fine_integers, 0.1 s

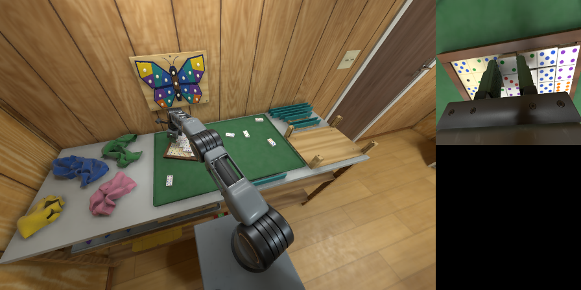R 685 227 54, 9 23 -97, 92 -39 0, 27. Base. Camera 16 144 689, 64 -19 -75, -28 -96 0
68521,22725,5447,-24922,-16444,-3077,2660,0,0,0

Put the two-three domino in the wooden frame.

68535,22620,5161,-24929,-16433,-3078,1675,7,0,1
